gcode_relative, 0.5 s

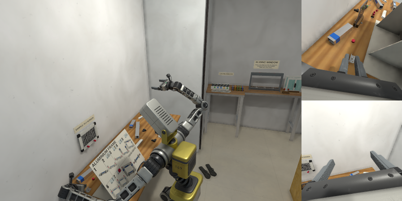R 356 -363 583, 99 -9 -7, -7 -96 26, 110. L 483 433 80, 34 -69 -64, -90 -44 0, 18. Base. Camera -456 893 1061, 53 -75 -39, -83 -55 -6

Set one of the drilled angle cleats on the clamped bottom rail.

T2 G91 G1 X11.3 Y-24.1 Z-19.7 A0.2 B0.0 C-5.4 S18.2
